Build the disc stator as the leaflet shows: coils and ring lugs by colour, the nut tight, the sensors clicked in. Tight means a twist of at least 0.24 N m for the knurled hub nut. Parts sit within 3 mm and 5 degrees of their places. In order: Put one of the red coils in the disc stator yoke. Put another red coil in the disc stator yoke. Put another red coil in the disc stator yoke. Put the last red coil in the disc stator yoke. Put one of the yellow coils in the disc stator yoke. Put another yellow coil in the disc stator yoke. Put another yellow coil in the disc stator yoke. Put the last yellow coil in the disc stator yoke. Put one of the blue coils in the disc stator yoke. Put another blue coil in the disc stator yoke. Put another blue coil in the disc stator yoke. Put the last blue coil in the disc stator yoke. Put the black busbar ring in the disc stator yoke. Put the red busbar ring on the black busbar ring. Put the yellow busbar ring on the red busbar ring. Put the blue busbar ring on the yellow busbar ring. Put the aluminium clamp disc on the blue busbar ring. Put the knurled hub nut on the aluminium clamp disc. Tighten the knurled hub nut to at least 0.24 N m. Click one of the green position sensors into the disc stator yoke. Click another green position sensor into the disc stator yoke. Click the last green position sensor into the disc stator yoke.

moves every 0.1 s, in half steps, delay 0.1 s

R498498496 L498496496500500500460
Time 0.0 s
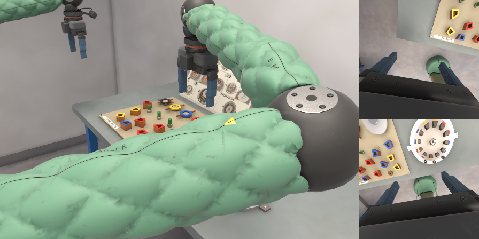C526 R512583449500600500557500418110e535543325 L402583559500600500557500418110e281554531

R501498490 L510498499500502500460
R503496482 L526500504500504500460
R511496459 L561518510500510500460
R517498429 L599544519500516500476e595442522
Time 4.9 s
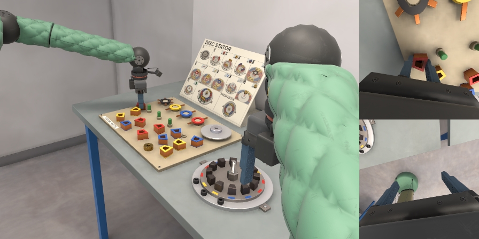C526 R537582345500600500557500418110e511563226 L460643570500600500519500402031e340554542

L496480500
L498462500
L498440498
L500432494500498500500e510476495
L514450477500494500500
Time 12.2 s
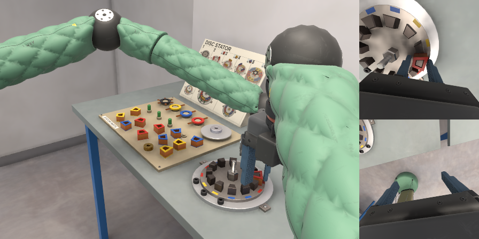C526 R538582345500600500557500418110e512563227 L557640438500600500599500483040e445543482

L500440500
L498414500500500500506e499476488
L485422513500496500500e490474499
L466452534500492500500e479480519
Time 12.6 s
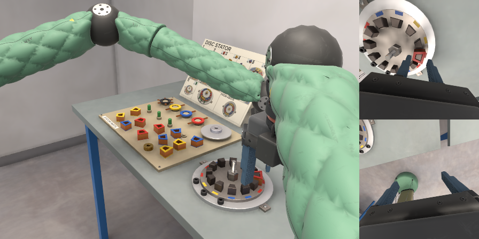C526 R538583345500600500557500418110e512563227 L558629438500600500599500483040e443538482

L440482562500486500500e461488546
L418492587500480500500e442486566
L405496598498476500500e429486575
L403494602500474500500e423486573
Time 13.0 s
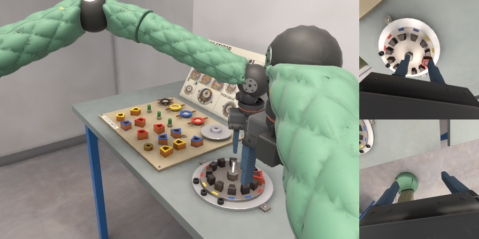C526 R538582345500600500557500418110e512563227 L545623452500600500600500495046e427529497

L401496602500474500500e421488569
L403498598500476500500e422492563
L403498600500476502500e420494559
L401498602500474502500e416498557
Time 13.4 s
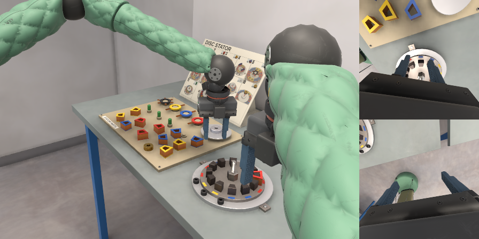C526 R538582345500600500557500418110e511563227 L525623473501600500599499513046e407524511

L401496602500474502500
L401496602500476500500e405532568
L401498602500476500500e404536564
L403502600500474500500e406538556
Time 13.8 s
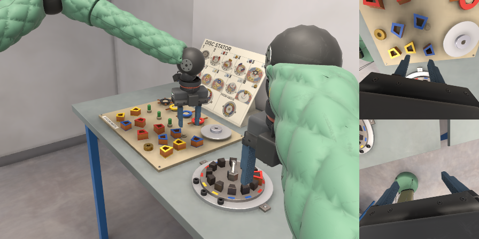C526 R538582345500600500557500418110e511563227 L504623494500600500595499531046e384527525

L407514596500476502500e408556554
L412534590500478502500e419560547
L433544568500484500500e450544529
L466534536500490500500
